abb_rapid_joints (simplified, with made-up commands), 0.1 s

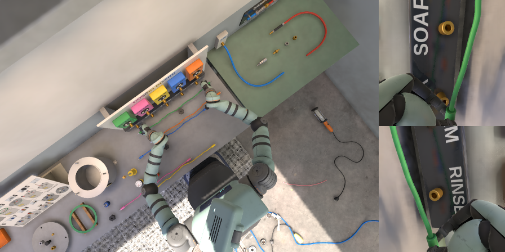R joints 41 46 -30 89 36 -82 39, 615 -363 68, 14 -54 -83, 98 17 6, 2, tips 11 28 104, 14 48 105, 5 37 53. L joints 55 20 -45 78 27 -105 60, 621 146 63, 16 62 -77, -98 18 -6, 2, tips 11 -29 105, 13 -49 106, 6 -37 53. Torso joints 245. Base. Camera 401 -82 1323, 6 -3 -100, -59 -80 -1
T_ROB_R: MoveAbsJ [40.6,46.3,-29.5,89.1,35.7,-82.3,39.4], v10, fine, tool0;
T_ROB_R: g_MoveTo 2.2;
T_ROB_R: Set_thumb [11.4,27.8,104.2];
T_ROB_R: Set_index [13.9,47.8,105.1];
T_ROB_R: Set_middle [5.3,37.4,53.2];
T_ROB_L: MoveAbsJ [55.4,20.1,-45.4,78.3,27.3,-105.0,60.3], v10, fine, tool0;
T_ROB_L: g_MoveTo 1.7;
T_ROB_L: Set_thumb [11.3,-28.6,104.6];
T_ROB_L: Set_index [13.3,-48.6,105.5];
T_ROB_L: Set_middle [5.5,-37.3,53.1];
Set_torso [244.9];
Set_base [0.0,0.0,0.0];

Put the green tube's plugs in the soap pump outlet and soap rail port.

T_ROB_R: MoveAbsJ [41.0,48.8,-27.2,95.9,42.6,-86.7,36.7], v300, fine, tool0;
T_ROB_R: g_MoveTo 0.0;
T_ROB_R: Set_thumb [14.4,41.8,99.2];
T_ROB_R: Set_index [15.9,33.8,100.1];
T_ROB_R: Set_middle [5.3,38.1,52.4];
T_ROB_L: MoveAbsJ [54.6,24.3,-43.0,86.2,30.7,-105.1,55.5], v400, fine, tool0;
T_ROB_L: g_MoveTo 0.0;
T_ROB_L: Set_thumb [14.3,-45.6,98.6];
T_ROB_L: Set_index [16.3,-33.6,99.5];
T_ROB_L: Set_middle [5.5,-38.0,52.1];
